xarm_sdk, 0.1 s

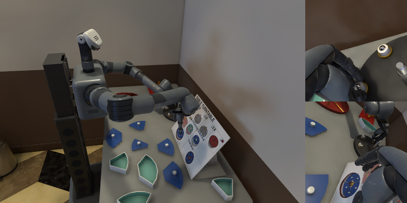R 492 -307 179, -1 -1 -100, 21 98 -1, 96, tips 17 -13 122, 29 106 123, 6 107 125, -18 107 121. L 669 128 42, 3 2 -100, -90 -43 -3, 13, tips 17 -30 123, 25 -60 125, 6 -59 124, -14 -43 57. Base. Camera 81 -1093 841, 27 82 -51, 95 -30 2
right.set_servo_cartesian([492.4, -307.2, 178.9, -179.6, -0.3, 167.7])
right.set_gripper_position(850)
right.move_thumb(16.9, -12.7, 121.9)
right.move_index(29.1, 106.0, 123.5)
right.move_middle(5.6, 107.0, 124.6)
right.move_ring(-18.0, 106.8, 121.1)
left.set_servo_cartesian([668.5, 128.3, 42.1, -178.1, 0.2, -64.2])
left.set_gripper_position(117)
left.move_thumb(17.1, -29.6, 123.4)
left.move_index(24.6, -59.7, 124.9)
left.move_middle(5.6, -59.0, 124.4)
left.move_ring(-13.6, -43.2, 56.5)
base.move(0.0, 0.0, 0.0)

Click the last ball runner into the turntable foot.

right.set_servo_cartesian([492.2, -307.3, 179.5, -179.6, -0.3, 167.7])
right.move_index(29.1, 105.9, 123.5)
left.set_servo_cartesian([668.2, 127.5, 43.1, -178.0, 0.1, -64.3])
left.set_gripper_position(0)
left.move_thumb(16.1, -29.6, 123.4)
left.move_index(24.6, -58.7, 125.0)
left.move_middle(5.6, -58.1, 124.5)
left.move_ring(-13.5, -42.8, 56.5)
